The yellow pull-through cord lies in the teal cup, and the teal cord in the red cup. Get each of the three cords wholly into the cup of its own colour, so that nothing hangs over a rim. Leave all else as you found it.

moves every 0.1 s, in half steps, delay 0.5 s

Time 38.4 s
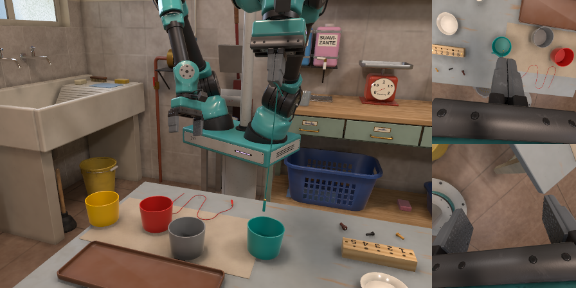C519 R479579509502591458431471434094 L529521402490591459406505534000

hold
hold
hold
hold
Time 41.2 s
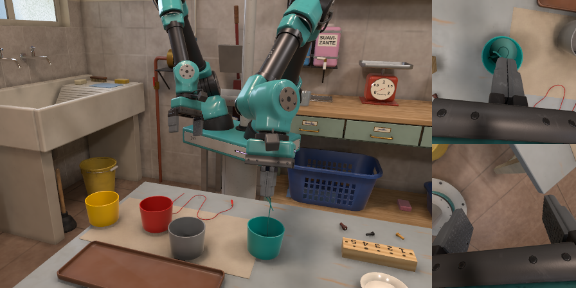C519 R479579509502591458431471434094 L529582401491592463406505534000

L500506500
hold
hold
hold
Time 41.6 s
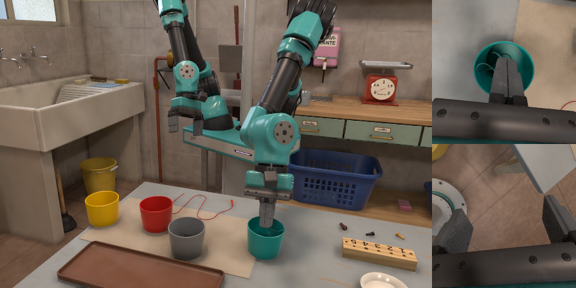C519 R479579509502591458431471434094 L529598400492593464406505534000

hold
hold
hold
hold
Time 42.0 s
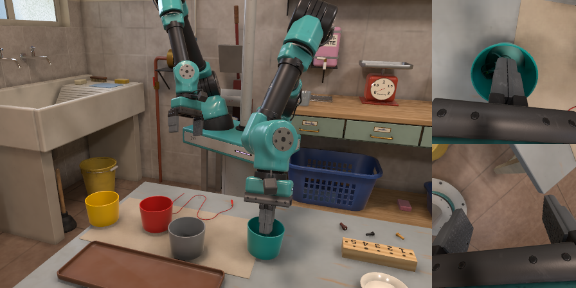C519 R479579509502591458431471434094 L529600400491593463406505534000

hold
hold
hold
hold
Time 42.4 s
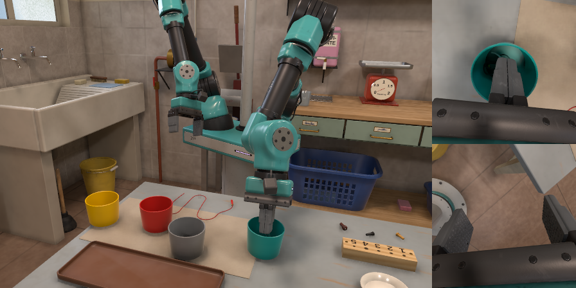C519 R479579509502591458431471434094 L529600400491593463406505534000

hold
hold
L500500500500500500514
hold
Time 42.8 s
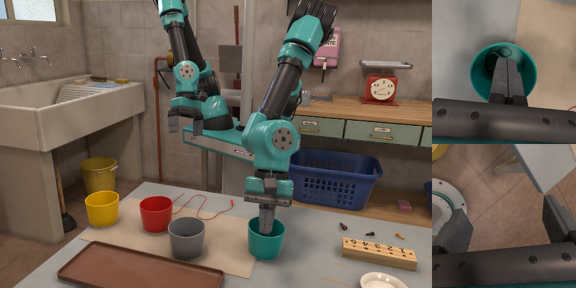C519 R479579509502591458431471434094 L529600400491593463406505534000

hold
hold
hold
hold
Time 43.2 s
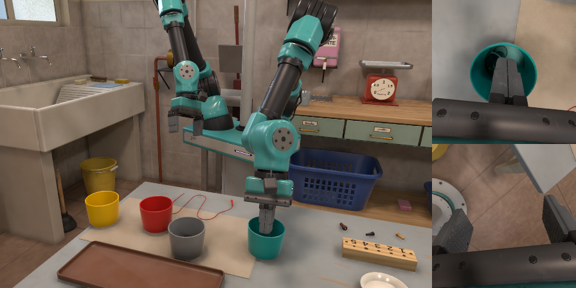C519 R479579509502591458431471434094 L529600400491593463406505534000

hold
L500484500
L500466502500500500503
L494446512502500500500
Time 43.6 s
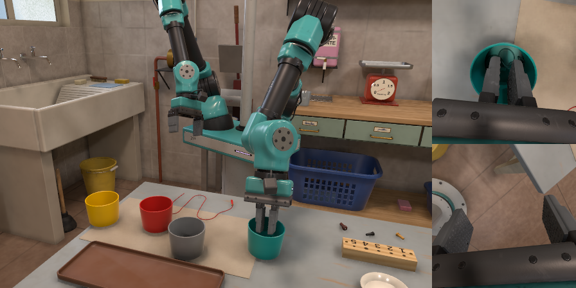C519 R479579509502591458431471434094 L529600400491593463406505534014

L482438526506500498508
L467450554510500498500
L453474580512500498507
L445492593514500496500
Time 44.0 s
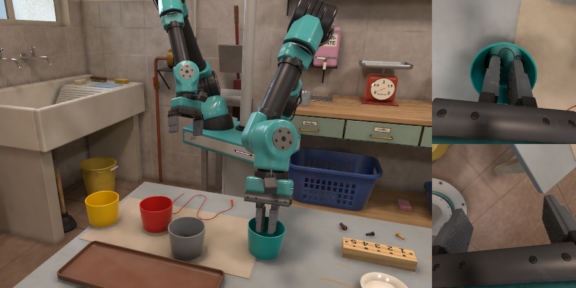C519 R479579509502591458431471434094 L529599400491593464406505534014

L443502597516500496507
L443508599516500496500
L441508599516500496508
L441508599516500496500
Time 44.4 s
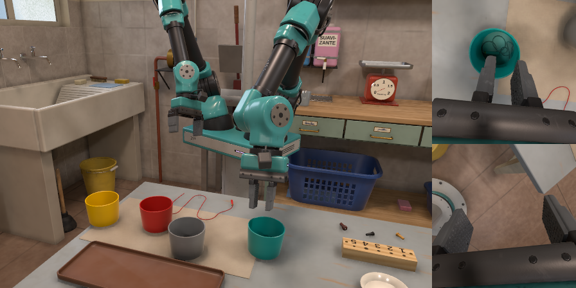C519 R479579509502591458431471434094 L525588407492594467406504534024

L443510597516500496506
L443520597518500496500
L445532595520500496500
L451546585520500496500
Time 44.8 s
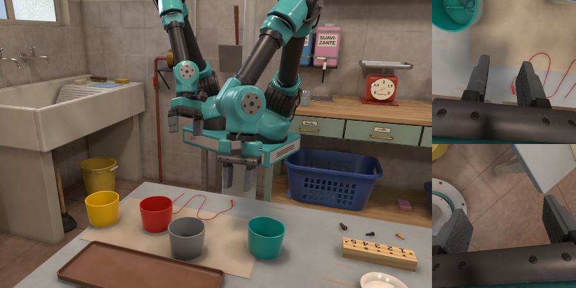C519 R479579509502591458431471434094 L513587427495597477406503535038

L459558570518500496500
L473552548514500498500
L486538526510500500503
L494520512
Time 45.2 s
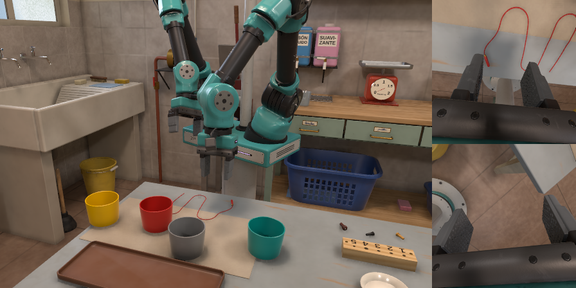C519 R479579509502591458431471434094 L501589448498599488406502535052

hold
hold
hold
hold
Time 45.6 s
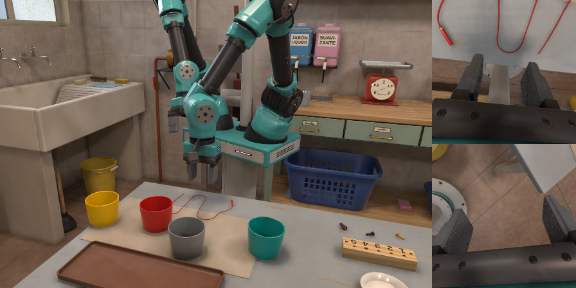C519 R479579509502591458431471434094 L492600463501600500406501535052

hold
L500508498
L498518498
L498534496
L500540494
L500536496
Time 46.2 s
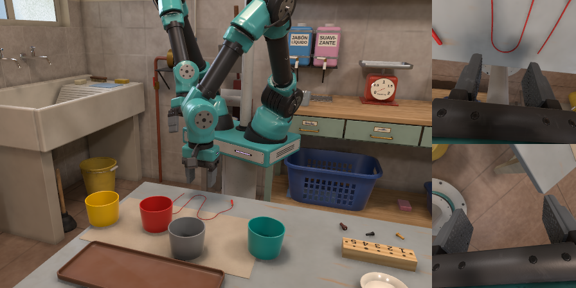C519 R479579509502591458431471434094 L492602465501600503406500535055

L500524500
L500516500
L500510500
L500508500
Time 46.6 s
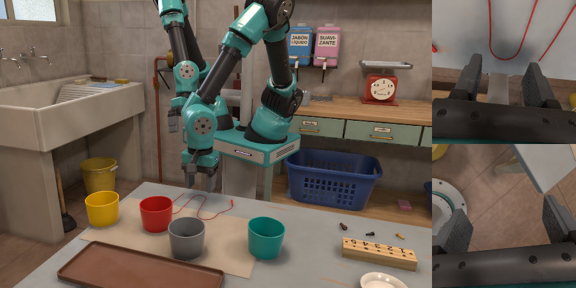C519 R479579509502591458431471434094 L491608464501600503406500535055

L500506500
hold
hold
L500506500500500498460
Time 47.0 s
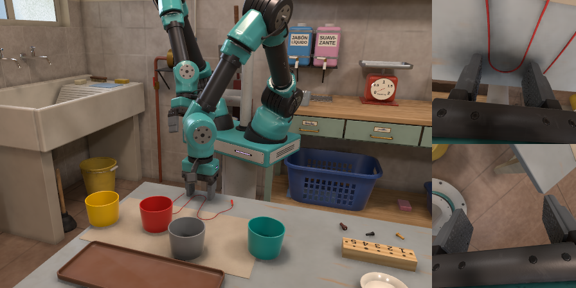C519 R479579509502591458431471434094 L491613464501600503406500535055

L500506500500500498460
L502506500500498500460
L506506498502498498460
L502506500502500498465
hold
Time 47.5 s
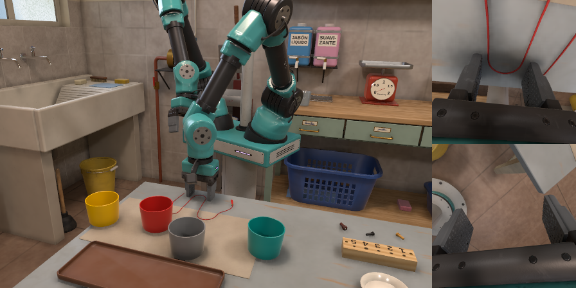C519 R479579509502591458431471434094 L491613464500600502406500535055

L504506498
hold
hold
hold
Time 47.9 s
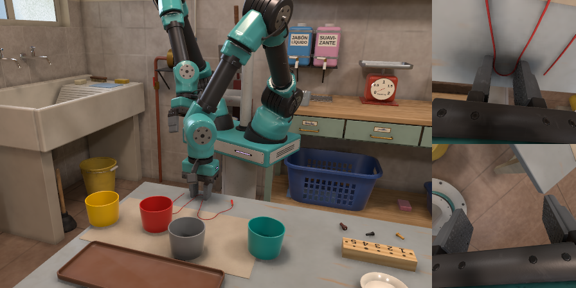C519 R479579509502591458431471434094 L492613464501600502406500535026

hold
hold
L502492500
L504474498500498500500
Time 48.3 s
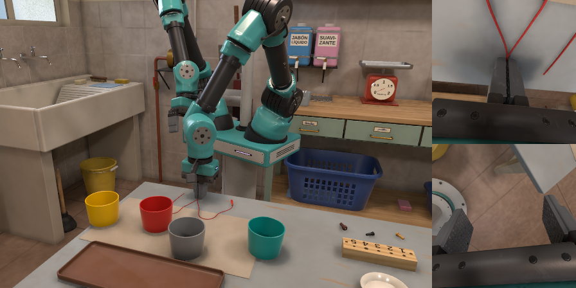C519 R479579509502591458431471434094 L491613464501600503406500535001

L514446498496498502500
L526426496492500502500
L540412494488500504500
L550412491486500506500
L556414489486500506500
L556414489486500506500
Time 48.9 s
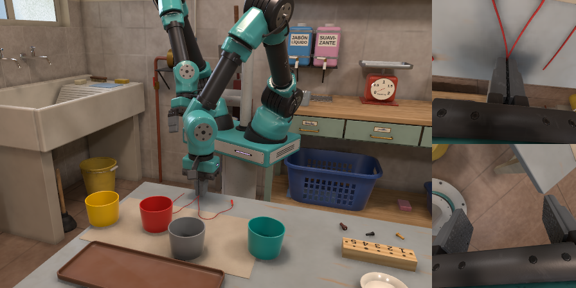C519 R479579509502591458431471434094 L492609464500600502406500535001

L554410491484500506500
L550408491484500506500
L538406492482500508500
L528406494482500508500
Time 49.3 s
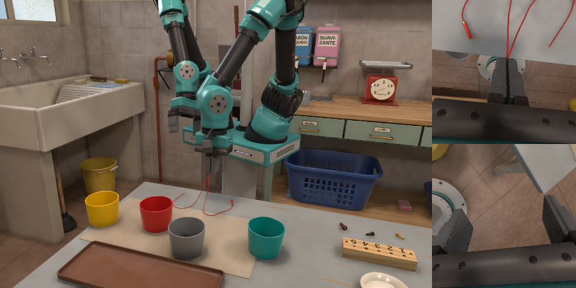C519 R479579509502591458431471434094 L501591462497600493406499535001

L516404496482500508500
L508408496482500506500
L502432498486500504500
L500458500492500504500
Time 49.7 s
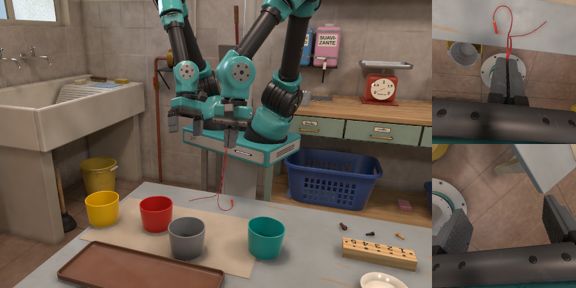C519 R479579509502591458431471434094 L512571460491598481406498535001

L500482500496500502500
L500494500
hold
hold
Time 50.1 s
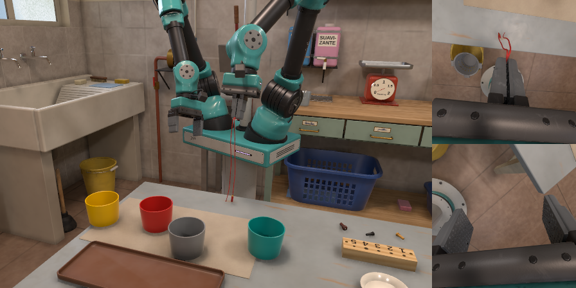C519 R479579509502591458431471434094 L516550459486594468406498535001

hold
hold
hold
hold
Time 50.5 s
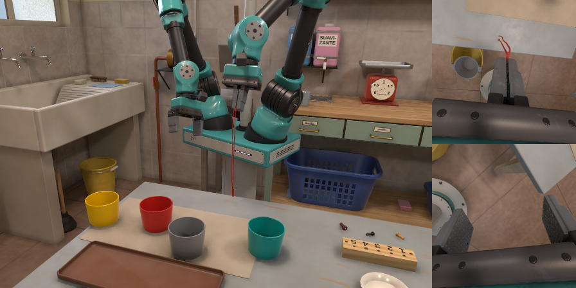C519 R479579509502591458431471434094 L516547459485593466406498535001

hold
hold
hold
hold
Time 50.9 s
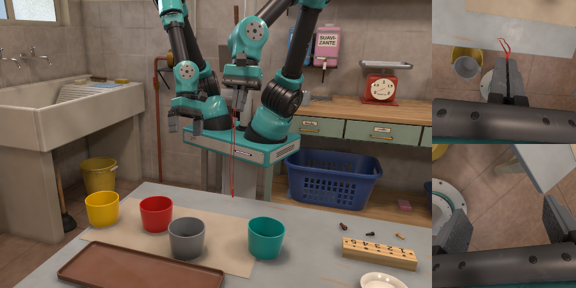C519 R479579509502591458431471434094 L516547459485593466406498535001

hold
hold
hold
L496478498
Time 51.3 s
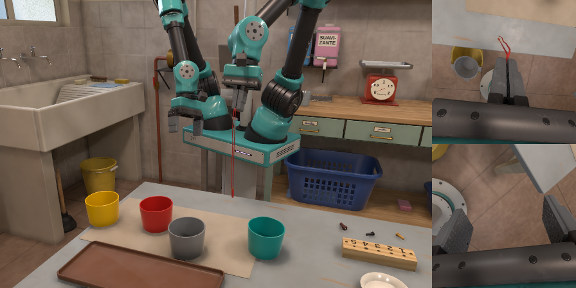C519 R479579509502591458431471434094 L516547459485593466406498535001

L490454494
L484438490500502500500
L476436484500504500500
L466440478500504502500
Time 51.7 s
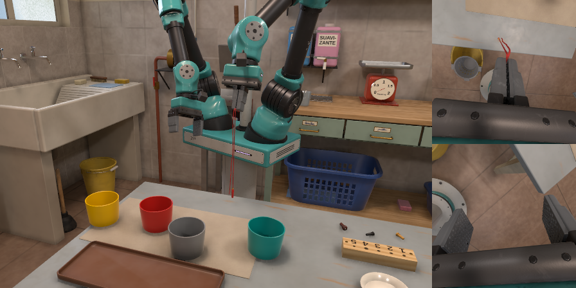C519 R479579509502591458431471434094 L516547459485593466406498535001

L458452472500504502500
L448470465498506500500
L442490461498506500500
L430500455498506500500
